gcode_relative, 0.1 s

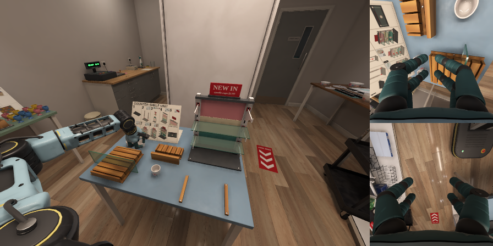R 201 -500 984, 0 0 -100, 0 100 0, 68, tips 19 -42 131, 19 42 131, -19 42 131, -19 -42 131. L 483 526 929, 34 19 -92, -91 -17 -37, 12, tips 19 14 131, 19 -14 131, -19 -14 131, -19 14 131. Base. Head 28 32. Camera 130 42 1400, 75 40 -53, 47 -88 0

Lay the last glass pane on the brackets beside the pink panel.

T1 G91 G1 X0.0 Y0.0 Z0.0 A0.0 B0.0 C0.0 S68.4
T2 G91 G1 X-11.9 Y20.3 Z-4.5 A-1.7 B2.4 C0.2 S11.7
